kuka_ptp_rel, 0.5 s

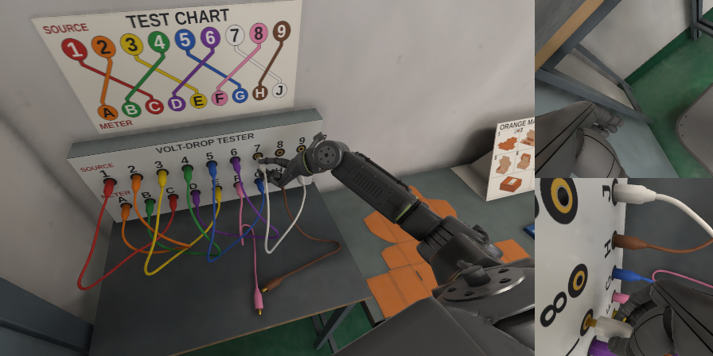R joints 19 46 -20 93 82 -52 146, 584 -242 1082, 72 69 1, -7 9 -99, 13, tips 12 28 104, 20 54 105, 5 52 105, -8 36 47, -19 35 42. L joints -52 5 0 114 0 -46 0, 123 222 793, -34 7 -94, -94 4 34, 81, tips 13 10 103, 18 -89 104, 3 -90 105, -11 -90 102, -24 -88 86. Torso joints 904. Base. Head -26 47. Camera 123 -36 1574, 61 -30 -73, -43 -90 0

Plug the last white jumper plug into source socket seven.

R: PTP_REL {A1 1.08, A2 -0.60, A3 -0.32, A4 -1.39, A5 0.12, A6 -0.41, A7 -0.64}
R: GRIP(0.0)
R: SET_thumb({thumb_x 0.6, thumb_y 3.5, thumb_z -2.1})
R: SET_index({index_x -0.1, index_y -2.3, index_z -0.8})
R: SET_middle({middle_x -0.4, middle_y -2.2, middle_z -0.1})
L: PTP_REL {A1 0.08, A2 -0.02, A3 -0.01, A4 -0.01, A5 -0.03, A6 -0.10, A7 0.00}
